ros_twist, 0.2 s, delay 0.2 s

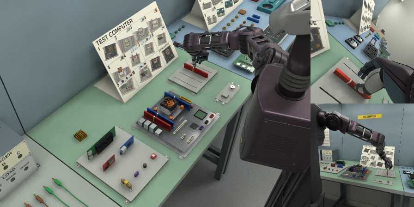R 348 -613 60, 0 0 -100, -36 -93 0, 20, tips 12 23 105, 20 56 105, 5 55 106, -9 34 56, -18 33 50. Base. Camera 195 611 1043, 19 -67 -72, -96 -28 0

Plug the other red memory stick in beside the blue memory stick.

twist: {linear: {x: -0.001, y: 0.004, z: -0.064}, angular: {x: 0.00, y: 0.00, z: 0.00}}
gripper: {position: 0.020}
thumb: {thumb_x: 0.000, thumb_y: 0.000, thumb_z: 0.000}
index: {index_x: 0.000, index_y: 0.000, index_z: 0.000}
middle: {middle_x: 0.000, middle_y: 0.000, middle_z: 0.000}
ring: {ring_x: 0.000, ring_y: 0.000, ring_z: 0.000}
little: {little_x: 0.000, little_y: 0.000, little_z: 0.000}
cmd_vel: {linear: {x: 0.000, y: 0.000}, angular: {z: 0.00}}
